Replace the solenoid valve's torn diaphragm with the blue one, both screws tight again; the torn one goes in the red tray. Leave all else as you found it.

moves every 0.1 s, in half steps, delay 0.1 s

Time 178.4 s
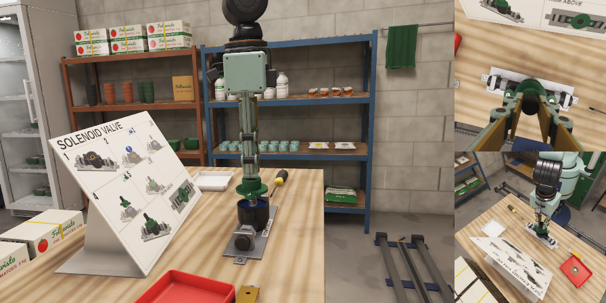C514 R514552430500600500517500599029e588375437

R500502500
R500508500
R502510501
R502510501
R500510500
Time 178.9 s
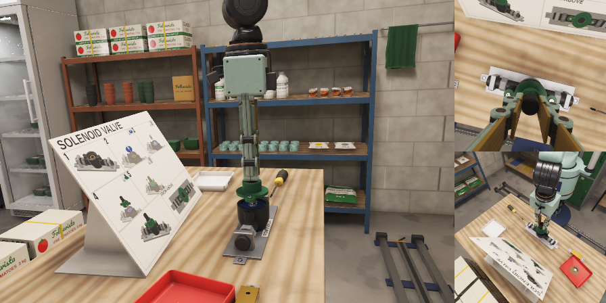C514 R515553430500600500517500599029e587376437

R498510499
R500510500
R500510500
R500510500
R500508500
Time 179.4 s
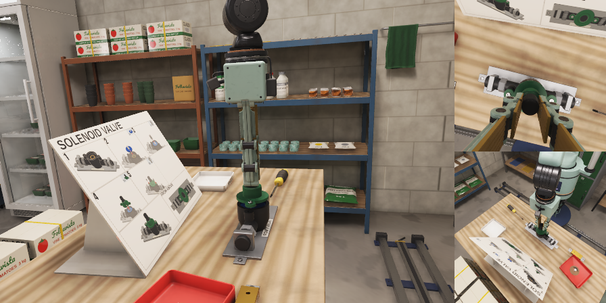C514 R514556430500600500517500599029e585378437

R500508500
R500508500
R500506500
R500504500
R500506500
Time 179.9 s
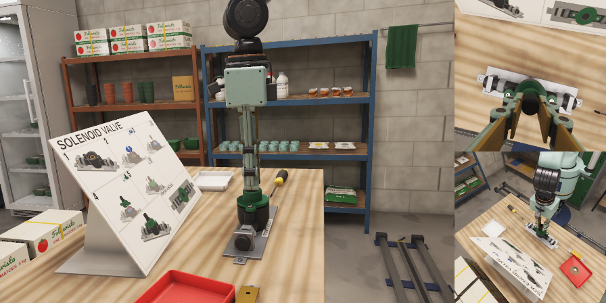C514 R515559430500600500517500599029e584379436

R500508500
hold
hold
R500502500500506500500
R500502500500512500500
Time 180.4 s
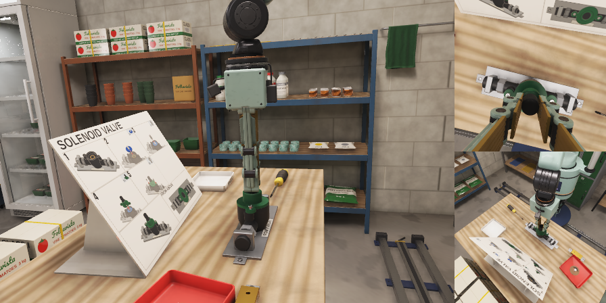C514 R514559430500600500517500599029e583379436

R500502500500516500500
R500502500500516500500
hold
hold
R500500500
